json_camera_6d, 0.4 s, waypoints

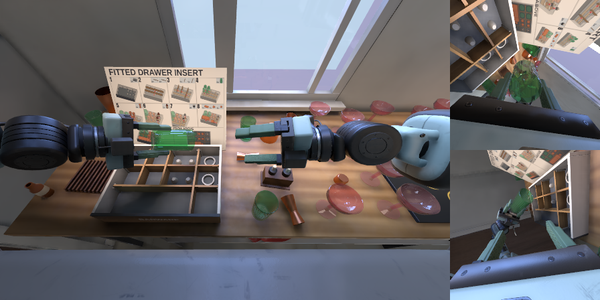R 47 -5 332, -94 5 33, 29 58 76, 85. L -156 -25 387, 76 -7 65, 18 -94 -30, 55. Base. Head 0 52. Camera 494, 0 -62 -79
{"right": {"position": [0.047, -0.005, 0.332], "rotation": [0.152, -0.814, 0.561, 0.292, 0.579, 0.761], "gripper": 0.085}, "left": {"position": [-0.156, -0.025, 0.387], "rotation": [-0.630, -0.342, 0.697, 0.176, -0.937, -0.301], "gripper": 0.055}, "base": [0.000, 0.000, 0.000], "head": [-0.001, 0.906]}

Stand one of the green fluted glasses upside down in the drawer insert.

{"right": {"position": [0.110, 0.025, 0.315], "rotation": [-0.095, -0.808, 0.582, 0.516, 0.460, 0.723], "gripper": 0.085}, "left": {"position": [-0.207, -0.033, 0.411], "rotation": [-0.782, -0.249, 0.571, 0.292, -0.956, -0.017], "gripper": 0.045}, "base": [0.000, 0.000, 0.000], "head": [-0.002, 0.906]}
